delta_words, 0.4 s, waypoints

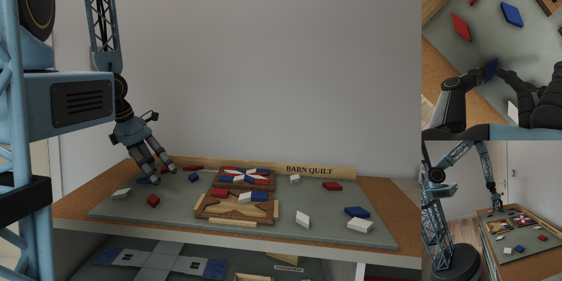R -190 330 1090, 32 92 22, 57 0 -82, 17, tips 0 -21 176, 30 125 157, 0 19 178, -30 122 159. Camera 391, 1 21 98, 100 -2 0

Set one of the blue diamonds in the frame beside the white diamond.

R right 2 down 15 near 1 tipaway 0 open 1t500500500i500501500m500500500r500503497
